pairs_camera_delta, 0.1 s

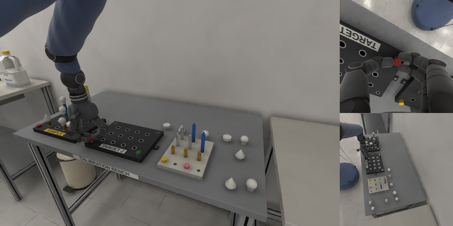R -326 110 755, 5 88 46, -100 4 1, 9, tips 0 -17 159, 15 13 160, -15 15 160. Base. Camera 462, -2 -89 -45

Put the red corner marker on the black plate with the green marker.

position x=+0 y=+5 z=+3 rotation rx=+0.0 ry=+0.0 rz=-0.1 grip=-4 thumb thumb_x=+0 thumb_y=+2 thumb_z=-1 index index_x=+0 index_y=-1 index_z=-1 middle middle_x=+0 middle_y=-3 middle_z=-2 | base forward=+0 left=+0 turn_left=+0.0
